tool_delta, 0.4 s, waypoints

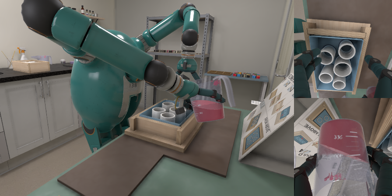R 210 189 605, 79 47 40, -60 41 69, 97, tips 0 -57 146, 12 56 147, -12 57 147. L 184 203 835, -1 100 0, 88 0 -48, 99, tips 0 59 146, 12 -58 147, -12 -58 147. Base. Camera 1214, 1 28 96, 100 -3 0

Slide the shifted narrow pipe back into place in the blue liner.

R540453473500500500486t500536497i500468498m500467498 L439497508500500486475t500488500i500513500m500511500
